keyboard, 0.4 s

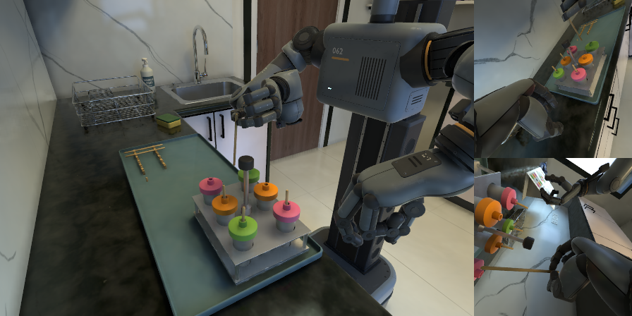R -9 184 491, -88 17 -44, 39 -27 -88, 0, tips 17 38 107, 24 52 109, 6 44 66, -13 41 59. L 182 269 276, 0 100 1, 99 0 -12, 30, tips 16 -23 124, 26 -70 124, 6 -70 124, -13 -40 66. Base. Camera 428, -1 48 88, 100 2 0

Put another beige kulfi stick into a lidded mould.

R> d48 f3 s37 k6 q1 j8
